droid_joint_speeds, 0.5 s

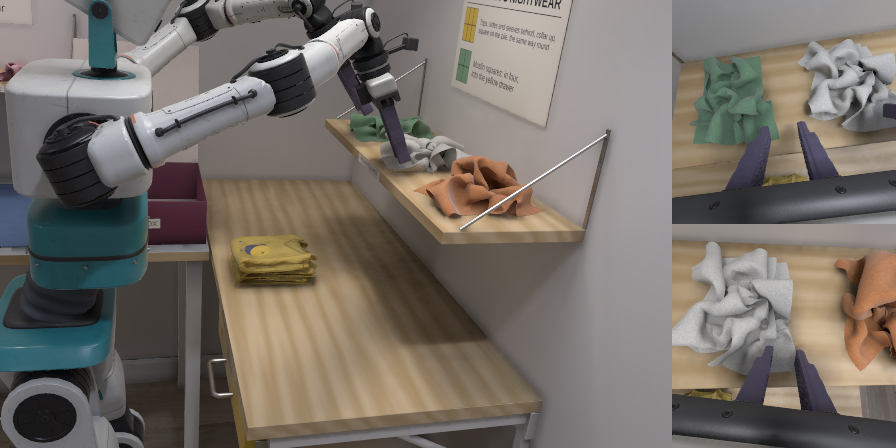R joints 113 -3 -92 50 -92 90 -119, 624 8 1176, 42 -6 -91, -15 -99 0, 32. L joints 128 39 -103 89 -87 79 -131, 601 212 1226, 56 0 -83, 0 -100 0, 40. Torso joints 393. Base. Camera 143 -1171 1504, 27 89 -36, 96 -26 9

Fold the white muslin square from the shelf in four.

[-0.03, 0.03, -0.02, 0.07, -0.02, -0.03, 0.04, 0.75, 0.00, 0.00, 0.00, 0.00, 0.00, 0.00, 0.00, 0.69, 0.000, 0.000, 0.000, 0.000]
